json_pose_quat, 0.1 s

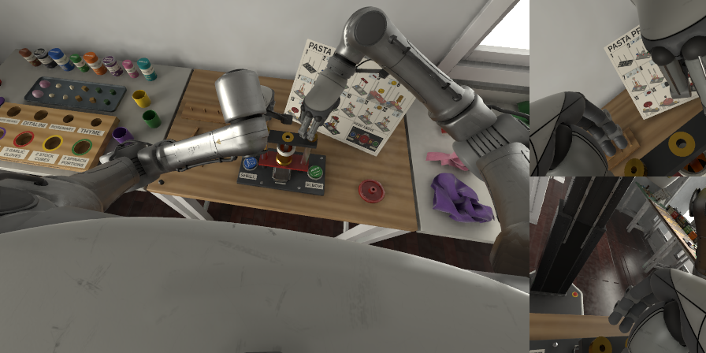R 496 -75 1084, 0 0 -100, -83 56 0, 38, tips 14 24 134, 25 78 135, 7 78 135, -11 43 72. L 494 68 1084, 0 0 -100, -100 7 0, 38, tips 14 -24 134, 26 -77 135, 7 -78 135, -11 -43 72. Base. Head 9 66. Camera 115 8 1581, 40 6 -91, 15 -99 0
{"right": {"position": [0.496, -0.075, 1.084], "rotation": [0.001, -0.471, 0.882, -0.001], "gripper": 0.038, "thumb": [0.014, 0.024, 0.134], "index": [0.025, 0.078, 0.135], "middle": [0.007, 0.078, 0.135], "ring": [-0.011, 0.043, 0.072]}, "left": {"position": [0.494, 0.068, 1.084], "rotation": [0.000, -0.682, 0.731, 0.001], "gripper": 0.038, "thumb": [0.014, -0.024, 0.134], "index": [0.026, -0.077, 0.135], "middle": [0.007, -0.078, 0.135], "ring": [-0.011, -0.043, 0.072]}, "base": [0.000, 0.000, 0.000], "head": [0.151, 1.149]}

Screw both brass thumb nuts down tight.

{"right": {"middle": [0.007, 0.077, 0.135]}, "left": {"gripper": 0.037, "thumb": [0.014, -0.024, 0.135], "index": [0.025, -0.078, 0.136]}}
